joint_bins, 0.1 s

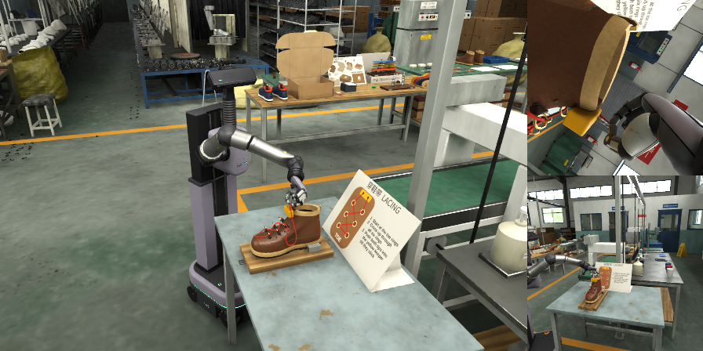R joints 132 17 35 80 -115 -74 35, 636 -246 234, 3 -91 -42, 100 2 1, 0, tips 13 33 90, 16 43 92, 6 37 57, -8 35 51. Torso joints 677. Base. Camera 1419 -1216 968, -62 65 -44, 73 68 -1

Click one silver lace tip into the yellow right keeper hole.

127 128 128 128 128 128 129 1 128 129 127 128 128 127 128 128 128 128 128 128 128 128 128 128
